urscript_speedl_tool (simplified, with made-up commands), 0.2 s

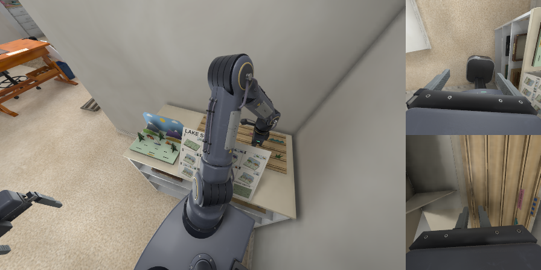R 275 616 418, 0 100 0, 34 0 94, 22. L -460 436 35, 0 100 0, 53 0 85, 110. Base. Head -58 52. Camera 1588, 0 79 62, 100 0 0

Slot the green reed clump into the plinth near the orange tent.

right: speedl(in_tool([-0.225, 0.026, 0.061, 0.00, 0.00, 0.00]), a=5)
right: rq_move(204)
left: speedl(in_tool([0.000, 0.000, 0.000, 0.00, 0.00, 0.00]), a=5)
left: rq_move(0)
set_base([0.000, 0.000, 0.00])
set_head([0.00, 0.00])
